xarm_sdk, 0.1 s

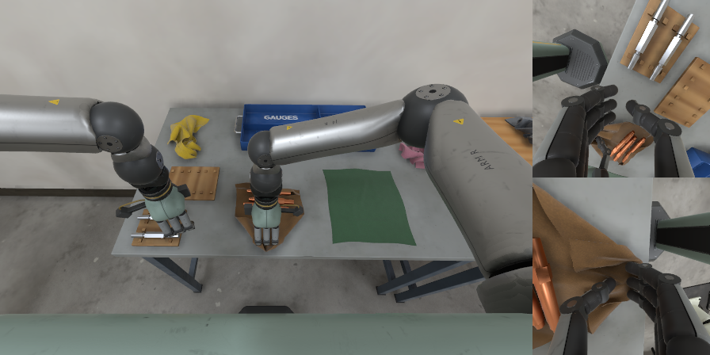R 382 0 27, -21 -1 -98, -98 0 21, 14, tips 0 -17 145, 23 15 147, 0 15 146, -23 15 146. L 379 223 130, -1 -1 -100, 93 36 -1, 12, tips 0 16 145, 23 -14 146, 0 -14 147, -23 -14 147. Base. Head 0 54. Camera 129 2 675, 58 0 -81, 0 -100 0
right.set_servo_cartesian([381.8, -0.4, 27.3, 167.8, -0.3, -89.8])
right.set_gripper_position(97)
right.move_thumb(0.0, -16.9, 144.8)
right.move_index(23.0, 14.7, 147.0)
right.move_middle(0.0, 15.2, 146.3)
right.move_ring(-23.0, 14.7, 146.2)
left.set_servo_cartesian([378.8, 223.1, 130.4, -179.2, 0.2, 111.2])
left.set_gripper_position(82)
left.move_thumb(0.0, 15.9, 145.0)
left.move_index(23.0, -13.9, 146.4)
left.move_middle(0.0, -13.9, 146.7)
left.move_ring(-23.0, -14.3, 146.6)
base.move(0.0, 0.0, 0.0)
head.move(0.0, 54.4)

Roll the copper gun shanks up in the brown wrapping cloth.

right.set_servo_cartesian([391.9, 0.2, 39.2, 167.8, -0.3, -89.9])
right.set_gripper_position(78)
right.move_thumb(0.0, -13.9, 143.9)
right.move_index(23.0, 14.6, 147.1)
right.move_middle(0.0, 15.4, 146.3)
right.move_ring(-23.0, 14.8, 146.1)
left.set_servo_cartesian([378.7, 223.1, 130.4, -179.2, 0.2, 111.2])
left.set_gripper_position(80)
left.move_index(23.0, -14.1, 146.4)
left.move_middle(0.0, -14.0, 146.7)
left.move_ring(-23.0, -14.3, 146.7)
head.move(-0.2, 54.4)
